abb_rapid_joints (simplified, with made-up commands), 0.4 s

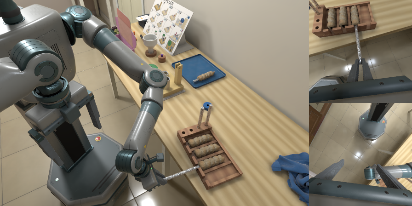R joints 111 39 -86 116 -68 98 -101, 496 -166 397, 0 0 -100, 0 100 0, 128. L joints 68 2 -90 75 48 -100 -52, 661 2 33, 26 36 -90, 82 -58 1, 13. Torso joints 738. Base. Camera 857 -304 872, -41 56 -72, 83 56 -3
T_ROB_R: MoveAbsJ [110.9,39.2,-86.3,116.4,-67.9,97.7,-100.8], v10, fine, tool0;
T_ROB_R: g_MoveTo 128.0;
T_ROB_L: MoveAbsJ [68.4,2.2,-90.0,75.4,48.2,-100.1,-51.7], v10, fine, tool0;
T_ROB_L: g_MoveTo 13.3;
Set_torso [737.8];
Set_base [0.0,0.0,0.0];

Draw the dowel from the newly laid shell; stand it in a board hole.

T_ROB_L: MoveAbsJ [69.0,2.7,-89.4,76.1,48.7,-100.9,-52.0], v30, fine, tool0;
T_ROB_L: g_MoveTo 9.8;
Set_base [-0.1,0.0,0.0];
